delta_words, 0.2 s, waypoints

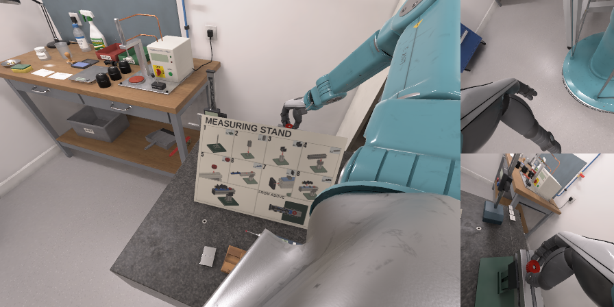R 222 470 618, 0 100 0, -42 0 91, 24, tips 14 26 124, 21 65 125, 4 66 124. L -198 895 -341, 35 88 -32, 66 -47 -59, 96, tips 15 12 123, 21 -106 124, 4 -106 125. Base. Head -48 45. Camera 1477, 0 71 71, 100 0 0

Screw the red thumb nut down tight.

R left 1 cw 41 close 15t502515496i499490497m501495499 L away 1 B500500500 E499501
